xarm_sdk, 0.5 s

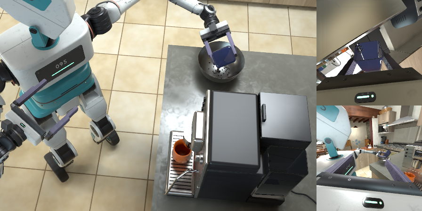R 331 -100 1325, -22 97 -7, 95 20 -22, 128. L 454 591 1078, 89 -46 0, 43 82 37, 85. Camera 1037 -273 2421, -38 32 -87, 64 77 1
right.set_servo_cartesian([331.3, -100.4, 1324.6, -107.4, -76.5, 29.8])
right.set_gripper_position(850)
left.set_servo_cartesian([454.1, 591.1, 1078.2, 90.4, 68.1, 63.1])
left.set_gripper_position(563)

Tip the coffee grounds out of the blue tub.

right.set_servo_cartesian([331.1, -100.6, 1324.6, -107.4, -76.5, 29.8])
left.set_servo_cartesian([453.8, 596.2, 1073.4, 83.6, 75.4, 56.6])
left.set_gripper_position(536)
